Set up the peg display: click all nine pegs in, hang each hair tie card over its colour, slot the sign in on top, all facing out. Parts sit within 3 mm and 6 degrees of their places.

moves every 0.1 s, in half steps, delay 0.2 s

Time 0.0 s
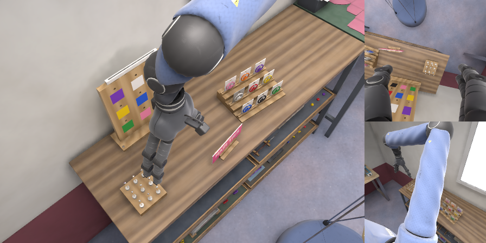C557 R487665340500600501440500420152t500408677i515590678m485590678e570554410

R501498497
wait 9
R503494498
R503486498e498492501
R501474497e497480499
R501464497e496468500
R501456497e497462499
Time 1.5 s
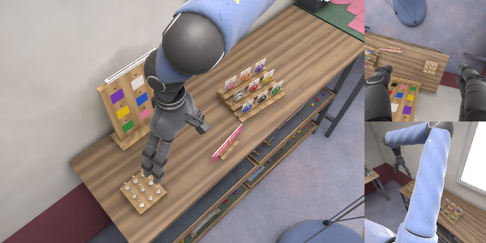C557 R487662340500600501440500420152t500408677i515590678m485590678e570551410

R502446499e499456498
R502446499e499458498
R501450497e497458499
R502454496e497460499
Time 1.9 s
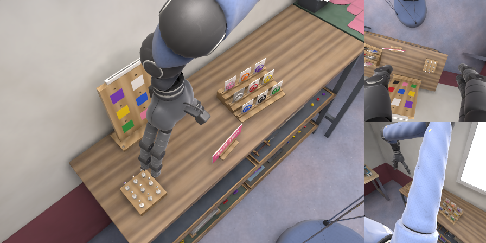C557 R487652340500600501440500420152t500408677i515590678m485590678e571542410

R501456497e497460499
R502456499e497462499
R502454499e497462499
R502458496e497464499
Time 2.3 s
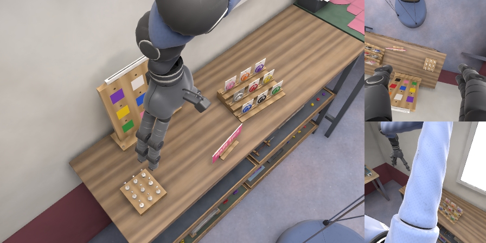C557 R487643340500600501440500420152t500408677i515590678m485590678e571532409

R502460496e496466500
R501458497e496464500
R501456497e497460499
R503456498e497460499
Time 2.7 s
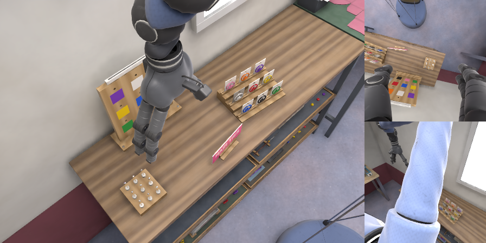C557 R487634340500600501440500420152t500408677i515590678m485590678e571524410

R503454498e497460499
R501454497e497462499
R501460497e496464500
R501460497e496462500
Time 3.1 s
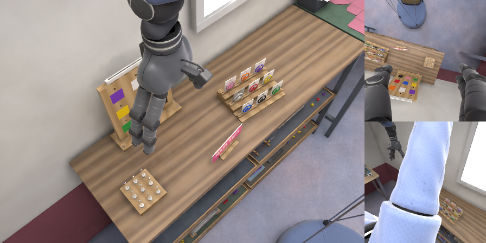C557 R487625340500600501440500420152t500408677i515590678m485590678e571515409

R501462497e496462500
R502468496e494470502
R503480498e494484502
hold
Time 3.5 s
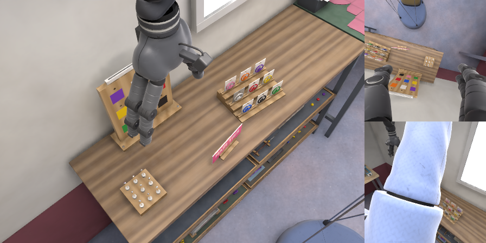C557 R487618340500600501440500420152t500408677i515590678m485590678e570507410

hold
R501498497
hold
hold
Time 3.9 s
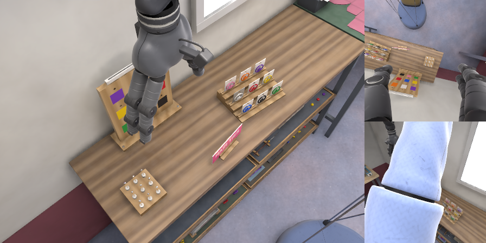C557 R487617341500600501440500420152t500408677i515590678m485590678e570506410

B500502500
B501509500
B503519500
B504531500
B505542500
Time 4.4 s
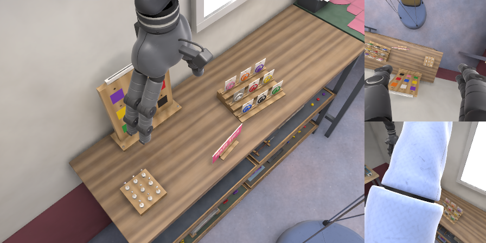C557 R486617340499600500440500420152t500408677i515590678m485590678e567506407

B506551500
B507556500
B507560500
B507561500
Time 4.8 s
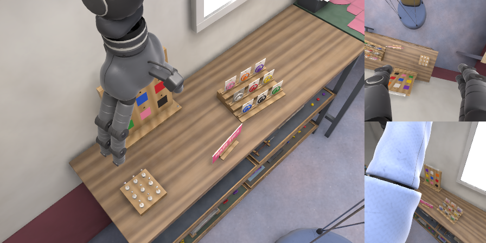C557 R472617325500600501440500420152t500408677i515590678m485590678e553506391

R506496501 B507560500
B507556500
B506550501
B505541501
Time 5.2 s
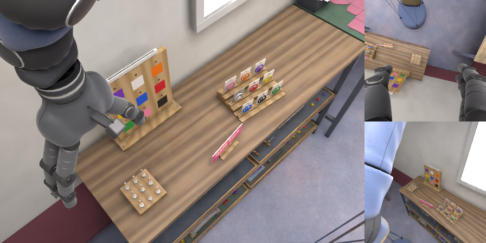C557 R455617307500600501440500420152t500408677i515590678m485590678e536506374

B504531500
B503520500
hold
hold
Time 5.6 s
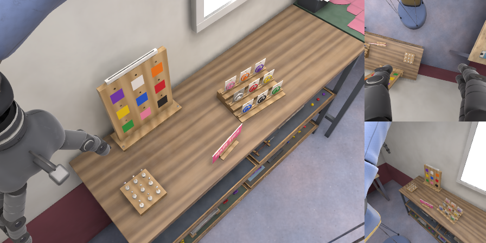C557 R443617294500600501440501420152t500408677i515590678m485590678e527506365

hold
hold
hold
hold
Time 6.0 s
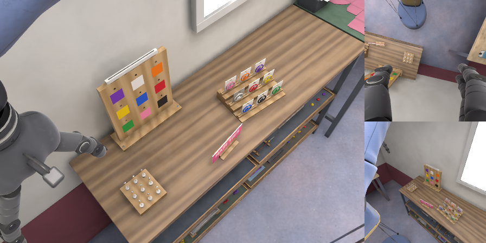C557 R444617295500600500440500420152t500408677i515590678m485590678e526506364

hold
hold
hold
hold
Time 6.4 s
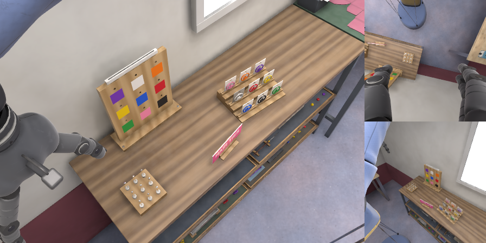C557 R443617294500600501440500420152t500408677i515590678m485590678e526506364

E490502
E465506
E436511
E416514
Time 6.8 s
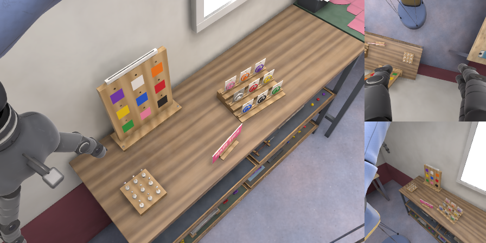C557 R444617295500600501440500420152t500408677i515590678m485590678e526506364

E419514
E442510
hold
hold
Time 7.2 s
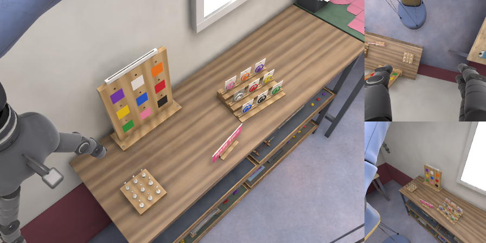C557 R443617295500600501440500420152t500408677i515590678m485590678e526506364

hold
hold
hold
hold
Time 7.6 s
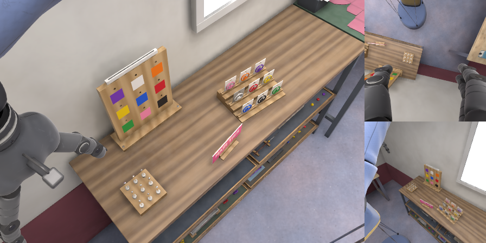C557 R443617295500600501440500420152t500408677i515590678m485590678e526506364

R503502499t500503500i500497500m500497500
R503504499499502502500t500512500i500489500m500489500
R503508502496506502500i500489500m500489500
R506512506493508503500t500510499i500490499m500490499
R508518510492510504500t500508499i500490499m500490499
R509522511489512505500t500507500i500489500m500489500
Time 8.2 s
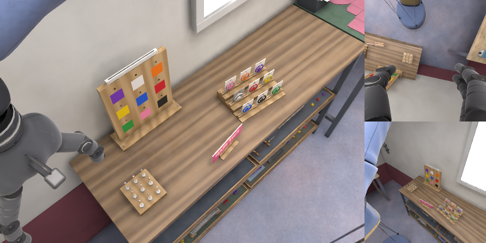C557 R444619295499600499438498421137t500420677i515579679m485579679e527508368

R510530514488514507500t500506500i500488500m500488500
R512534515486516507500t500506500i500488500m500488500
R514540519482520509500t500507500i500488500m500488500
R514544522479524510500t500508500i500488500m500488500e528566598
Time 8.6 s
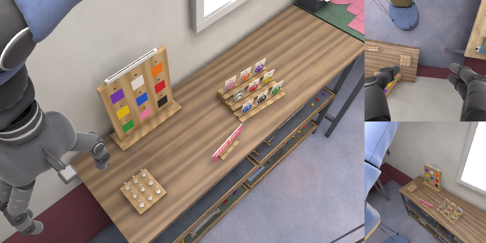C557 R445624298494599492431490428114t500428677i515565678m485565678e529516382

R517550526478526512500t500508500i500488500m500488500
R517552526477526513500t500509500i500488496m500488496
R517556526477528513500t500509500i500488491m500488491
R517556526475528512500t500509500i500487484m500487484
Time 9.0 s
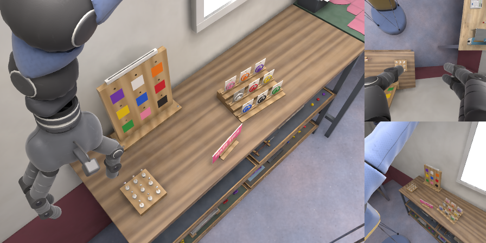C557 R448634303484596479422475443090t500438677i515550678m485550678e536531402

R518558524475530512500t500509500i500488486m500488486e554596592
R517558526475530512500t500511494i500489492m500489492e558596585
R518558524476528515500t500512489i500490497m500490497e561600577
R518558524476528515500t500512484i500488499m500488499e568608577
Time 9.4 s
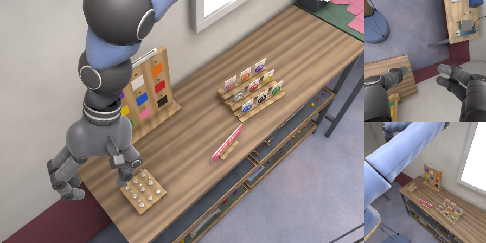C557 R451646309470589467415459467061t500449676i515533661m485533661e546550421

R518558524474530514500t500512487i500489499m500489499e571610570
R517558526474530514500t500509493i500495500m500495500e572608561
R517560526474530514500t500507498i500496500m500496500
R517560526474530514500t500506500
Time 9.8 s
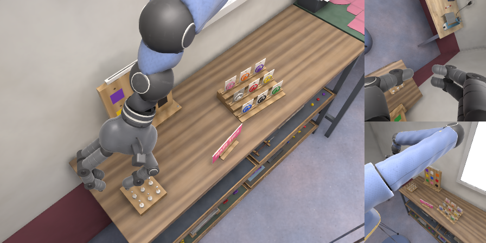C557 R453657314456580460415448491035t500464661i515522660m485522660e556566432

R516560523476528515500t500505500
R517560521476528515500t500508500e586618534
R516560523476530515500e585616524
R516560523474530514500t500506500
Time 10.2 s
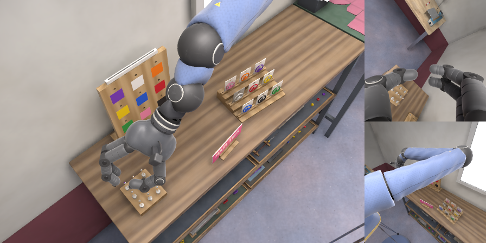C557 R457671320438566458422441522022t500473659i515518660m485518660e576595443

R516560523474530514500t500501499i500499500m500499500
R516558523476530515500t500503497i500496498m500496498
R517558521474530517500t500501500i500499500m500499500e586618490
R515560520474530517500i500501501m500501501
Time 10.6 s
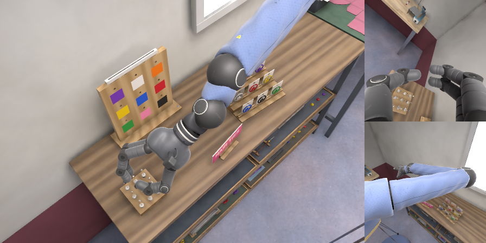C557 R460684325424553462435442549015t500479658i515517660m485517660e593619445

R514560522474530517500i500502501m500502501
R513558521476530515500
R514558522474530517500e560606461
R515560520476532518500e552602455
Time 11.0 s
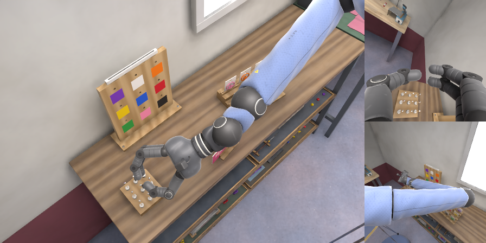C557 R463696331413539472453447571014t500480659i515517660m485517660e608642441

R514560519477532516500
R512558518477532516500
R512558518476530518500
R513558516476530518500e529590435
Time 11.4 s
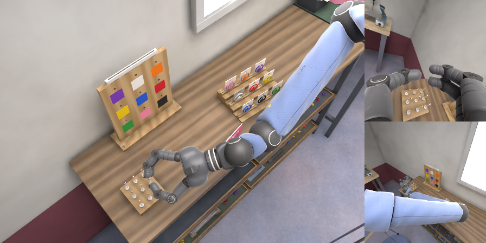C557 R466709336405527486475458588015t500480659i515517660m485517660e617662431

R512554515478530514500e519580436
R511550512478528514500e515574435
R509546511479526513500e514568437
R509542508482524512500e510560439
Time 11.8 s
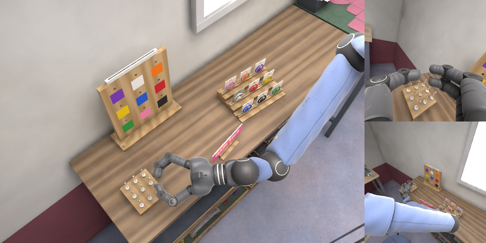C557 R469721341401517502498473596015t500480659i515517660m485517660e622679418

R507538507485522512500
R506534506486520510500
R505532503487518508500
R504526501488516507500
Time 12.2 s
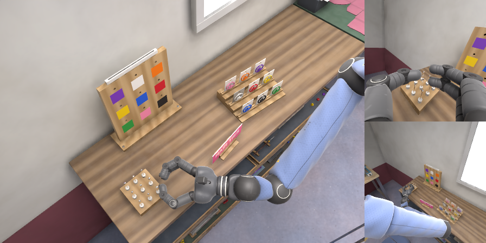C557 R471730344402511517515487598015t500480659i515517660m485517660e625690406

R504522501491514506500e497528464
R504520501492512504500
R503514499495508504500
R504512498495506504500
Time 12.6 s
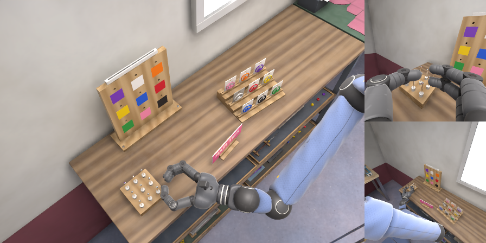C557 R472736346404508526526496597015t500480659i515517660m485517660e625696398

R502506497496504502500
R501504496497504501500
hold
hold
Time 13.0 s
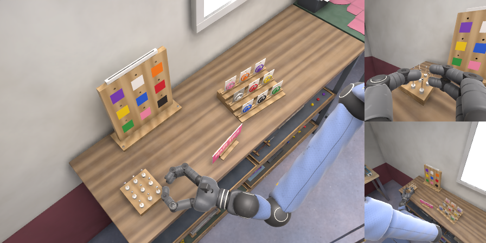C557 R473739346405507529529500596015t500480659i515517660m485517660e625699395

hold
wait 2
R501496496
hold
R501498496
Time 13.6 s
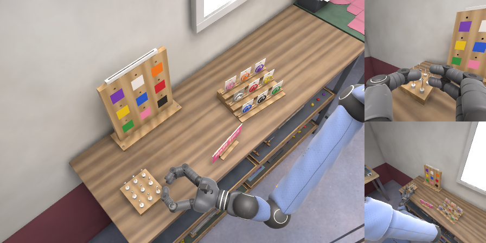C557 R473739346405507530530500595015t500480659i515517660m485517660e625699394

hold
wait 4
R501510496
R499526494
R494540494e490508486
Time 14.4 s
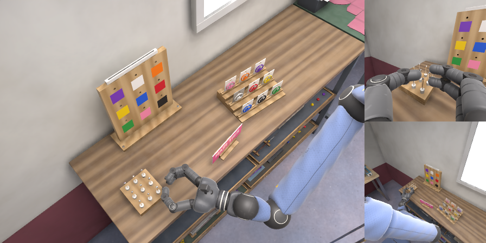C557 R473740345405507530530500595015t500480659i515517660m485517660e625699394

R488546497e484508484
R476544500e478508483
R469536506e477506484
R468520508e477502492
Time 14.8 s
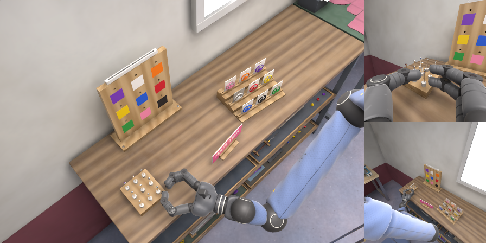C557 R470749345405507530530500595015t500480659i515517660m485517660e622701390

R475508505
R486500503
hold
hold
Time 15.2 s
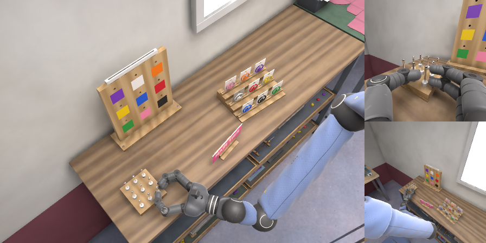C557 R465752347405507530530500595015t500480659i515517660m485517660e618702388

hold
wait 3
R499498497t500506500i500495500m500495500
R498498499
Rt500505500i500495500m500495500
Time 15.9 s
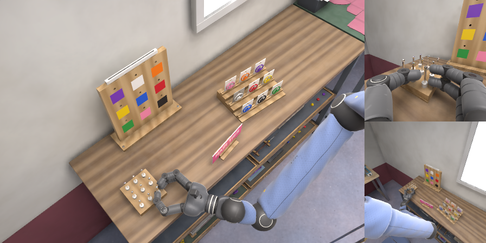C557 R465752347405507530530500595012t500482659i515517660m485517660e619702389

Rt500504500i500495500m500495500
Rt500503500i500495500m500495500
Rt500504500i500495500m500495500
Rt500504500
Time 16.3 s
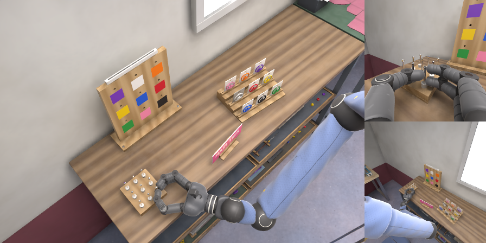C557 R465752347405507530530500595000t500488659i515510660m485510660e618702389

Rt500503497i500497498m500498498
Rt500507493i500494495m500494495
Rt500511491i500491493m500491494
R499496497i500491495m500492495
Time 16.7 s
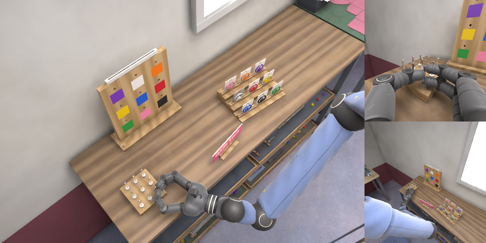C557 R465752347405507530530500595000t500488659i515509660m485509660e618702389

R501484496i500490495m500491495
R501466498503498499500
R505448503512490496500e506466555
R509438511523478491500e511438594
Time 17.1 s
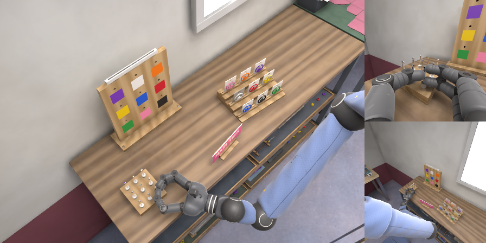C557 R465749347405507530530499595000t500488659i515509660m485508660e619701390

R510438524536462486500e518402630
R511444534547452481500e544386638
R511456541552446477500e567390620
R508466542554444476500e574400598
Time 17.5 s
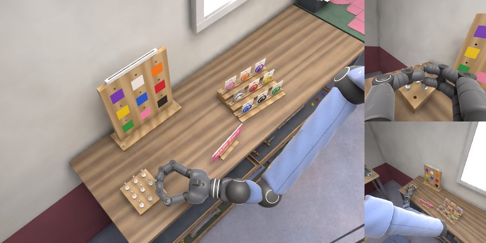C557 R466738351401512510507475596000t500488659i515509660m485508660e623684412

R503472543554444476500e560408579
R496478545552444477500e539418565
R492486548550446476500e516430552
R485490550553446475500e492444540
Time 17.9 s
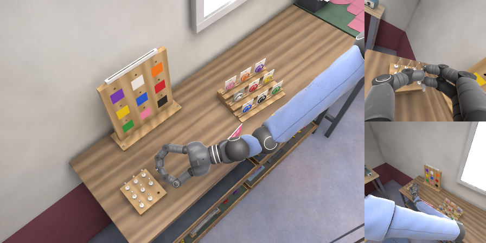C557 R467733359406529481467443575000t500488659i515509660m485508660e635667428

R480492551553446475500e468456529
R475496555551446474500e443468520
R469498556553446475500e418478510
R464502558554444474500e392486500
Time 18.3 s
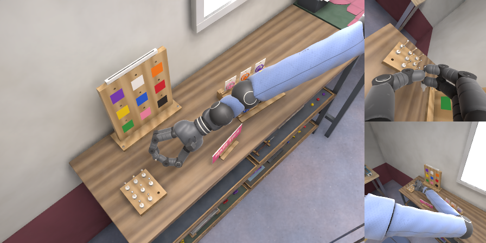C557 R464733370423554465436430532000t500488659i515509660m485508660e631659434

R457506560558444471500e366492487
R450508560558446471500e348484482
R446508558554448474500e340458487
R450506553547454476500e350436490
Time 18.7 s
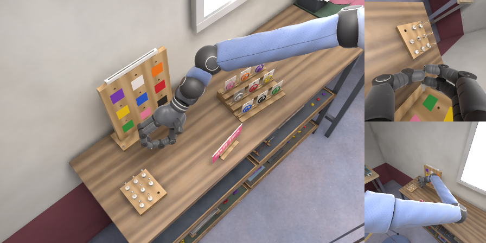C557 R456735383449579466423440477000t500488659i515509660m485508660e606657432

R455504545539464481500e372436489
R465504534529474486500
R477500523518484491500
R486498514513490495500
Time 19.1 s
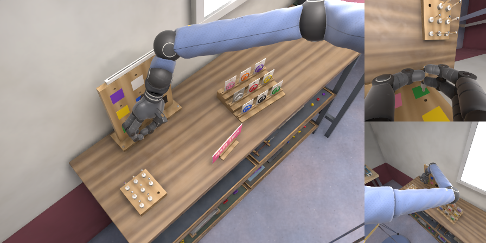C557 R447738393467592478428460443000t500488659i515509660m485508660e582646430

hold
hold
hold
hold
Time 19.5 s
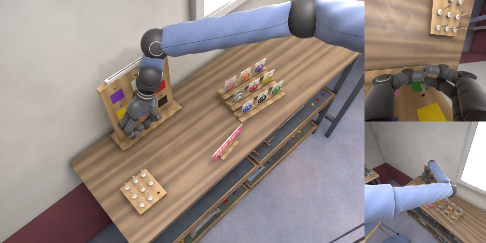C557 R445738395470594481430465437000t500488659i515509660m485508660e577643429

hold
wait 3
R495496504
R488496511
R488498511
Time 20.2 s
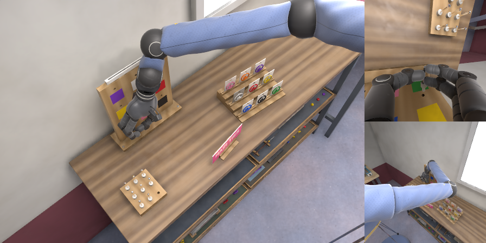C557 R445738396470594481430466437000t500488659i515509660m485508660e577643429

R490502508
R492502504
R491502503
R493502503
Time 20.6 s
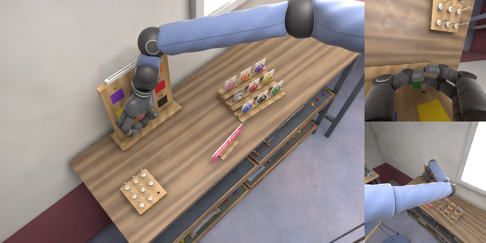C557 R442738398471594481430465437000t500488659i515509660m485508660e574643428

R493502503
R494498506
R492496509
R491494510
